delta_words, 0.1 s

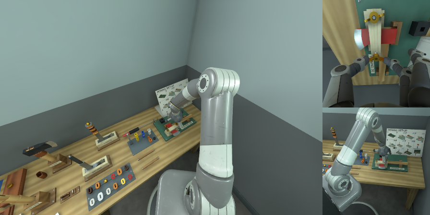R 140 798 556, 16 98 12, -47 -3 88, 37, tips 0 -32 176, 30 95 176, 0 29 178, -30 95 176. Base. Camera 916, 0 73 68, 100 0 0

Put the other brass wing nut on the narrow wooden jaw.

R down 6 tipaway 0 close 15t500507498i500500500m500489497r500500499 B500500500
